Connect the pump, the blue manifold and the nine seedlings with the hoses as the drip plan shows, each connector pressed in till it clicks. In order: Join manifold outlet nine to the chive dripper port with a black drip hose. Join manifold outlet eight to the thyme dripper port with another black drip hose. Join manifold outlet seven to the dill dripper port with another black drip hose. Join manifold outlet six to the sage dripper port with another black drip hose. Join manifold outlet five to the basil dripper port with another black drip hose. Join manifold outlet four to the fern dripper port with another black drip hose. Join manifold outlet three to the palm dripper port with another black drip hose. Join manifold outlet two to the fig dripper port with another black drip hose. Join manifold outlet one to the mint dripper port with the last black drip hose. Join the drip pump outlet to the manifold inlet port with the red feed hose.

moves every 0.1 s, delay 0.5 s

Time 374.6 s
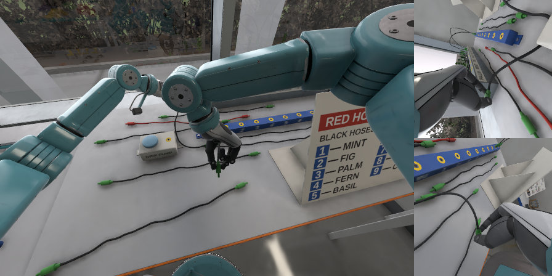C551 R509589300484594469597521514002t515534624i516559626m507544566e558522300 L471593375504586551402512487003t514467625i516442626m507456566e410569290 E500550

R520477525517499507500 L511493494489497496500t500497499i501504499
R521476527517499506500 L511493494490497496500t500501501i500499501m500501508
R515484517511499504500 L508496495493498497500t500499501i500501501
R505494506 L503498498t500498501
Lt500496501
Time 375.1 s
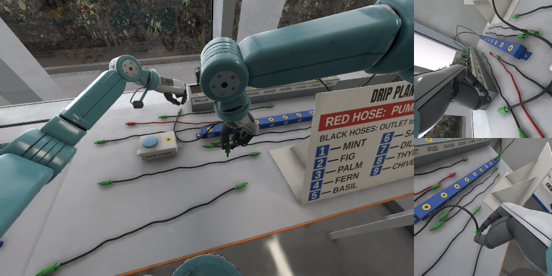C551 R516580311469595498593530522002t515534624i516559626m507544566e574514296 L475591372509593536403516480000t516462623i516447625m507456566e413566292 E500550

Lt500495500
Lt500496498i501506498
Lt500495498i501507498m500500497
Lt500496498i501506498
Lm500500497
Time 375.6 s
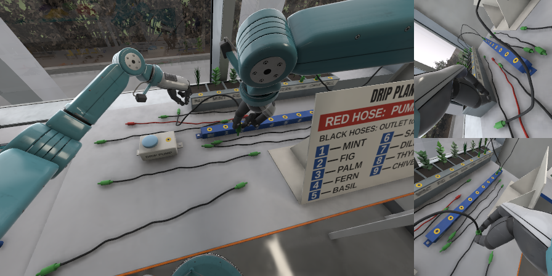C551 R523572321462591515590532529002t514534624i516559625m507544566e587510291 L479589369512596524405518475000t516461624i517448626m507457574e416564294 E500550

Lm500500497
Lt500496499i500501499m500500498
Lt500497499i500499500m500500501
Rt502506499
Lm500500503
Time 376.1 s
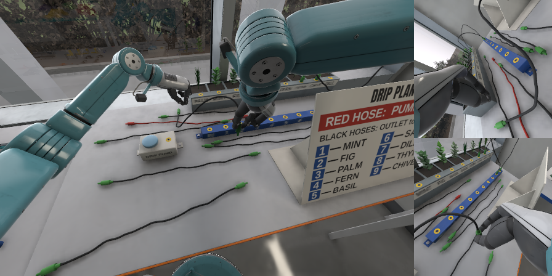C551 R523572320463591515590532529002t514534624i516559625m507544566e587510291 L479588369512596524405518475000t515460625i517450625m507457572e416564294 E500550

hold
hold
hold
hold
hold
hold
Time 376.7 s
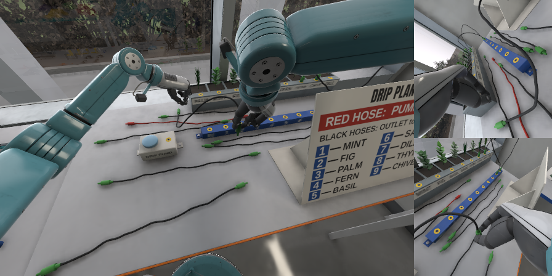C551 R523572320463592515590532529002t515534624i516559625m507544566e587510291 L479589369512596524405518475000t515462625i517450625m507457572e416564294 E500550

hold
hold
hold
hold
Lt500497499
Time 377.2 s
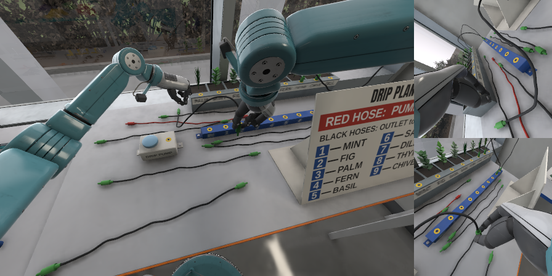C551 R523572320463592515590532529002t515534624i516559626m507544566e587510291 L479589369512596524405518475000t515462625i517451625m507457572e416564294 E500550

hold
hold
hold
hold
hold
Lm500500499
hold
hold
hold
hold
hold
hold
hold
Li500498500
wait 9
Li500498500
Lt500497498
hold
hold
L496502502506503502500t500496499i500499500
R500499500 L492504505511506504500t500499500i500496501
Rt500506498 L490505506514507505500t500506500i499488501m500500501
L491506507514507505500t499511500i498482501m500500502
L491507507514507505500t500511500
Ri501494499 L491506507514507505500t500507500
L492506507514507505500t500502500i499497500
L492506507514507505500
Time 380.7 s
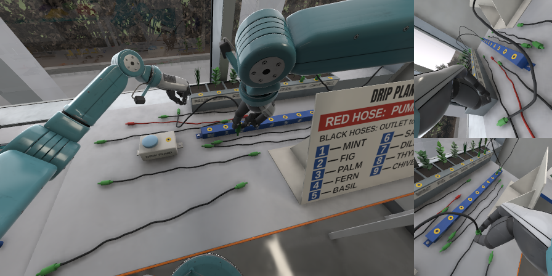C551 R523572320463592515590532529002t515534624i516559626m507544566e587510291 L477589370510594531403517480000t515462624i518451625m507457572e415565294 E500550

L491507507514507505500
L492508506513506504500t501499500
L494514504511505503500
R500501500 L496519502508504503500
L498514501
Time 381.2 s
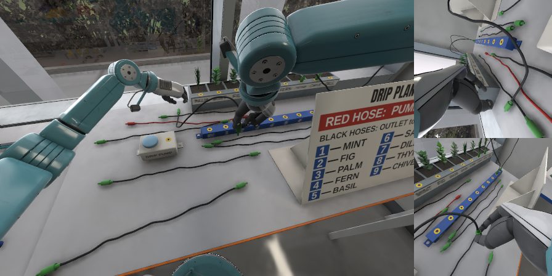C551 R523572320463592515590532529002t514535624i516559626m507544566e587510291 L472592375508584554401511497013t515473624i516433626m507457574e411569291 E500550

L499505501
hold
Lt500499501
hold
L500501500t500499500
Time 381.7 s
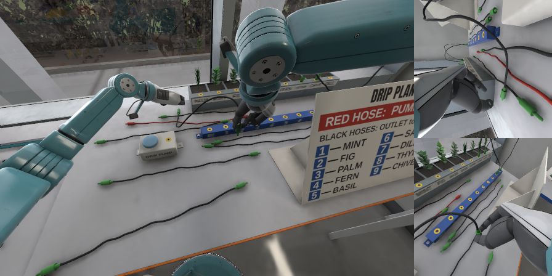C551 R523572320463591515590532529002t514535624i516559626m507544566e587510291 L469598378509571569400504509012t515472624i515433626m507457574e409573287 E500550

L501510500500499500500
L501521501500498500500
Rt502506498 L501523501
L501518500
L500512500
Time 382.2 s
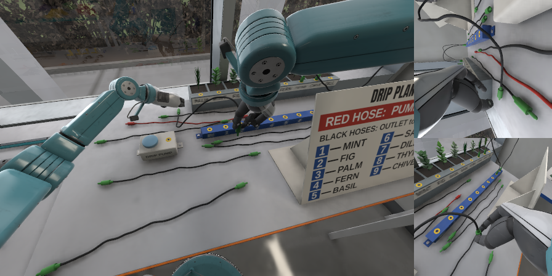C551 R523572320463592515590532529002t514535624i516559626m507544566e587510291 L469599379509571570401503509012t515472625i515433626m507457574e409574287 E500550

L500506500
hold
L500503500
Li500502500
Lt501496501i500506500
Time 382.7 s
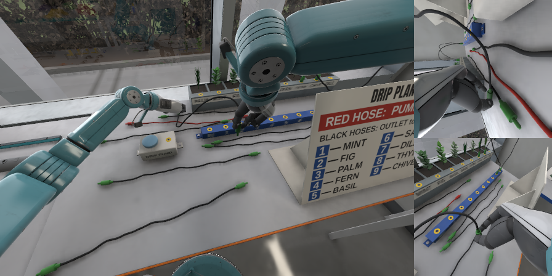C551 R523572320463592515590532529002t514535624i516559626m507544566e587510291 L469607379508571570400503508011t515471624i515433626m507457574e411577286 E500550

hold
Li501507499
Lt502493499i501508499
Lt502493499
Lt502493500i501507500
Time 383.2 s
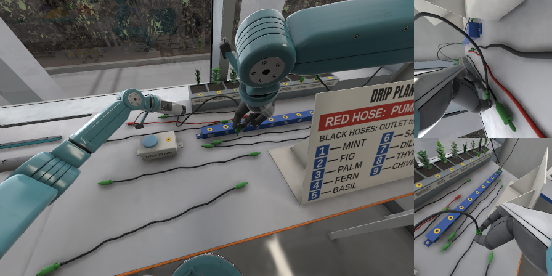C550 R523572320463591515590532529002t515535624i516559626m507544566e587510291 L469608379508570571400503508011t514471624i515434626m507457574e411578286 E500550

Lt502495499i501506498
Lt502489496i502512495m500500498
Lt503484493i503517492m500500497
Lt503484494i503517493m500500497
Lt503484494i503517494m500500497
